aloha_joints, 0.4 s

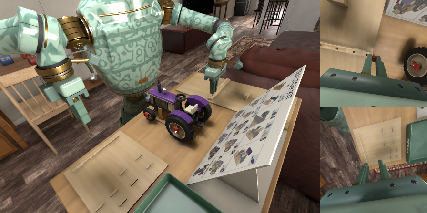R joints 129 72 -111 113 -116 113 -98, 429 -367 233, 1 1 -100, 98 18 1, 29. L joints 77 39 -77 105 111 -115 -68, 476 171 80, 1 1 -100, 17 -98 0, 12. Torso joints 291. Base. Camera 829 -388 498, -65 45 -61, 63 77 -9
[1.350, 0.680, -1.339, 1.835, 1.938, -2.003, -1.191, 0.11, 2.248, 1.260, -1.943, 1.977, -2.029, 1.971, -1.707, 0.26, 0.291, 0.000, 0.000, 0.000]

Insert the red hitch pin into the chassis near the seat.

[1.464, 0.419, -1.336, 1.490, 1.998, -2.057, -1.245, 0.00, 2.248, 1.260, -1.943, 1.977, -2.029, 1.970, -1.707, 0.26, 0.291, 0.000, 0.000, 0.000]
